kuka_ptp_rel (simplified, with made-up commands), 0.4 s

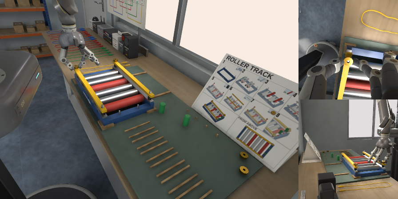R joints -57 45 23 103 -39 44 58, 204 524 937, 0 0 -100, 89 45 0, 19, tips 0 -23 175, 30 106 171, 0 20 177, -30 107 170. Torso joints 871. Base. Camera 341 -391 1363, 24 78 -58, 97 -24 8

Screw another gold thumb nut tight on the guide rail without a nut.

PTP_REL {A1 -2.28, A2 -0.68, A3 -3.10, A4 0.00, A5 4.04, A6 -0.77, A7 18.39}
GRIP(4.4)
SET_ring({ring_x 0.0, ring_y -7.6, ring_z 3.8})
